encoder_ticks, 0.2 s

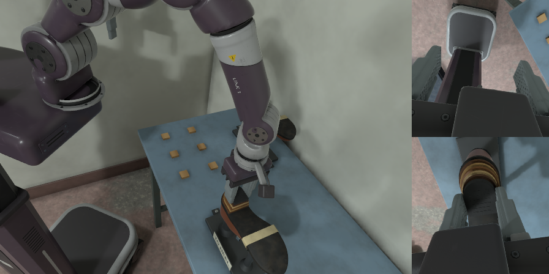R joints 87 40 19 94 0 28 -133, 81 -600 197, 0 1 -100, 72 -70 -1, 38. L joints -38 17 7 109 0 47 38, 348 -35 372, 0 0 -100, 0 -100 0, 94. Torso joints 811. Base. Camera -311 -615 730, 70 20 -69, 36 -93 9
3040,2507,2263,3113,2047,2361,535,38,1620,2245,2126,3293,2048,2578,2477,94,811,0,0,2048

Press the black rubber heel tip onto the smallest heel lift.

3041,2500,2263,3118,2051,2361,530,27,1622,2242,2126,3296,2049,2576,2474,94,812,0,0,2048
